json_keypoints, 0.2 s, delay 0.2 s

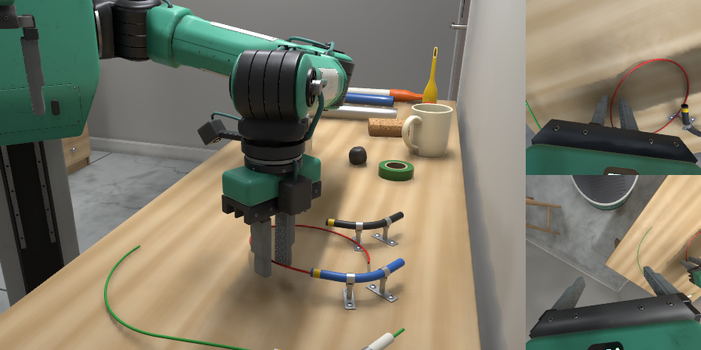R 577 -28 1042, 0 0 -100, 0 100 0, 110. L 665 255 846, 0 0 -100, -27 96 0, 22. Camera 1121 17 1153, -84 41 -36, 44 90 0
{"right": {"points": [577.4, -28.3, 1162.2, 577.1, -93.5, 1042.3, 577.1, 36.5, 1042.1]}, "left": {"points": [664.5, 254.6, 965.9, 659.0, 275.2, 845.9, 670.5, 234.3, 845.9]}}

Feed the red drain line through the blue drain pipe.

{"right": {"points": [577.0, -28.4, 1162.4, 576.9, -93.5, 1042.5, 576.9, 36.5, 1042.3]}, "left": {"points": [617.3, 252.0, 964.4, 621.3, 272.1, 844.3, 612.1, 230.7, 844.6]}}
